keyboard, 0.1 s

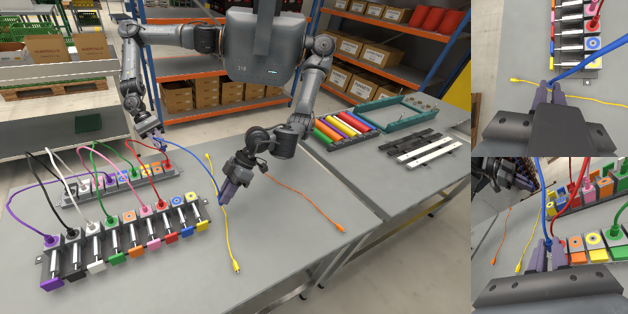R -252 556 690, 62 44 -65, -79 30 -54, 14. L 2 546 440, -42 83 -38, -32 26 91, 14. Base. Camera 678, 5 65 76, 100 -7 0

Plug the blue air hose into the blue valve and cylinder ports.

R> a25 s13 k4 e2 j2 x14 L> a22 w8 i3 q2 j2 x14
